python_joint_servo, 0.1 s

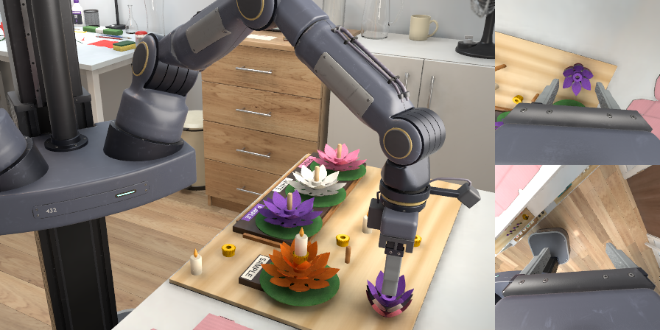R joints 9 8 -10 96 -19 70 -14, 395 -393 283, 0 0 -100, 0 -100 0, 110. L joints 2 58 -24 59 1 60 27, 609 340 87, 0 -1 -100, 67 -74 0, 71. Torso joints 511. Base. Camera 1106 -193 585, -79 44 -42, 49 87 0
right.servo_j([0.157, 0.142, -0.180, 1.678, -0.324, 1.223, -0.238])
right.gripper.move(0.110)
left.servo_j([0.039, 1.012, -0.414, 1.030, 0.018, 1.053, 0.478])
left.gripper.move(0.071)
torso.move(0.511)
base.move(0.000, 0.000, 0.000)

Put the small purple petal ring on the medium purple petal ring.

right.servo_j([0.157, 0.143, -0.180, 1.677, -0.324, 1.223, -0.238])
left.servo_j([0.044, 1.023, -0.413, 1.031, 0.019, 1.039, 0.477])
